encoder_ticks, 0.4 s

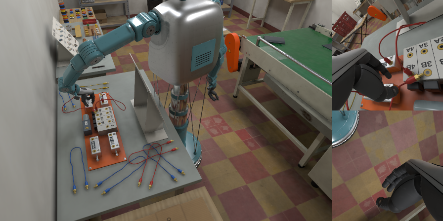R joints -14 16 -6 34 2 -24 4, -21 -416 604, -68 -22 -70, 73 -11 -67, 25, tips 15 27 124, 21 67 125, 4 67 126. L joints 15 80 -65 59 -27 61 44, 216 558 897, 0 0 -100, -26 97 0, 11, tips 15 -29 124, 15 -67 126, 6 -44 74. Torso joints 469. Base. Camera -901 860 1795, 58 -47 -67, -62 -78 2
1885,2231,1978,2433,2068,1777,2099,25,15,27,124,21,67,125,4,67,126,2214,2957,1306,2721,1742,2747,2552,11,15,-29,124,15,-67,126,6,-44,74,469,0,0,2048

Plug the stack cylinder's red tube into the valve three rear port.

1885,2231,1978,2433,2068,1778,2099,25,15,27,124,21,67,125,4,67,125,2223,2883,1306,2623,1724,2769,2527,11,15,-30,125,15,-67,126,6,-44,74,469,0,0,2048
